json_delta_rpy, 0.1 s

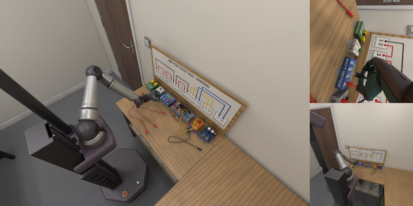R 628 84 917, 67 -48 -57, 58 81 -1, 1, tips 18 35 106, 19 57 108, 7 45 63, -10 43 56, -22 42 50. Base. Camera 174 -523 1862, 33 50 -80, 78 -62 -7

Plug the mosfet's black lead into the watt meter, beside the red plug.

{"arm": {"position": {"x": 12.7, "y": -5.3, "z": -1.7}, "rotation": {"roll": -1.2, "pitch": -1.4, "yaw": 0.0}, "grip": 0.00}}
